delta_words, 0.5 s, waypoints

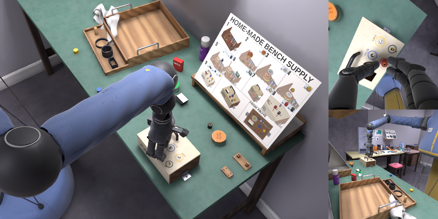R -8 1044 605, -1 100 -1, -45 -1 -89, 19, tips 0 -22 177, 15 19 178, -15 20 178. Base. Camera 1159, 0 80 59, 100 0 0

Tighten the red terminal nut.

R left 4 down 3 tipaway 1 ccw 56 tipleft 1 close 1t500500500i500500500m500500500 B500500500
